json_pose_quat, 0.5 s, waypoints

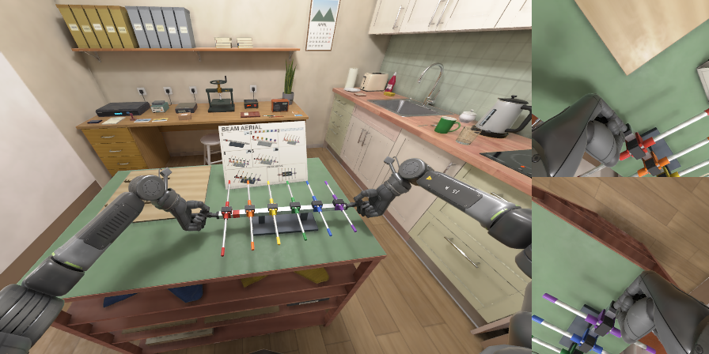R 471 -422 75, 21 91 -36, -4 -36 -93, 0, tips 21 44 80, 17 51 125, 6 44 75, -10 40 66, -23 39 60. L 528 71 75, 1 -93 -36, -2 -36 93, 0, tips 21 -44 81, 17 -52 126, 6 -44 74, -10 -40 66, -22 -39 60. Base. Head -12 36. Camera 91 -21 557, 77 -17 -61, -21 -98 0
{"right": {"position": [0.471, -0.422, 0.075], "rotation": [0.560, -0.822, 0.078, -0.077], "gripper": 0.000, "thumb": [0.021, 0.044, 0.080], "index": [0.017, 0.051, 0.125], "middle": [0.006, 0.044, 0.075], "ring": [-0.010, 0.040, 0.066], "little": [-0.023, 0.039, 0.060]}, "left": {"position": [0.528, 0.071, 0.075], "rotation": [0.566, 0.824, -0.007, 0.011], "gripper": 0.000, "thumb": [0.021, -0.044, 0.081], "index": [0.017, -0.052, 0.126], "middle": [0.006, -0.044, 0.074], "ring": [-0.010, -0.040, 0.066], "little": [-0.022, -0.039, 0.060]}, "base": [0.000, 0.000, 0.000], "head": [-0.210, 0.629]}

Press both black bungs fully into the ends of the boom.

{"right": {"position": [0.475, -0.400, 0.075], "rotation": [0.574, -0.813, 0.069, -0.071], "thumb": [0.022, 0.045, 0.081], "index": [0.018, 0.041, 0.122], "middle": [0.007, 0.044, 0.074]}, "left": {"position": [0.523, 0.049, 0.074], "rotation": [0.578, 0.816, -0.014, 0.006], "index": [0.018, -0.042, 0.122]}}
